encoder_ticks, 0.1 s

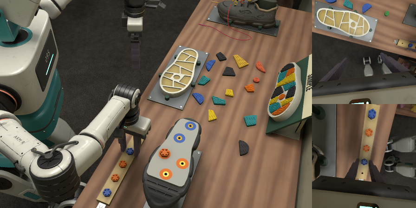R joints 108 44 -108 115 -80 80 1, 403 -174 28, 0 0 -100, -92 39 0, 38. L joints 119 35 -94 100 -64 98 -114, 418 137 185, 0 0 -100, 0 -100 0, 128. Torso joints 241. Base. Camera 463 -767 897, 2 68 -74, 100 -1 2
3281,2548,822,3361,1139,2959,2063,38,3405,2443,974,3188,1319,3161,755,128,241,0,0,2048

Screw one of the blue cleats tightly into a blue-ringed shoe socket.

3281,2548,822,3360,1139,2960,2063,16,3405,2443,974,3188,1319,3161,755,128,241,0,0,2048
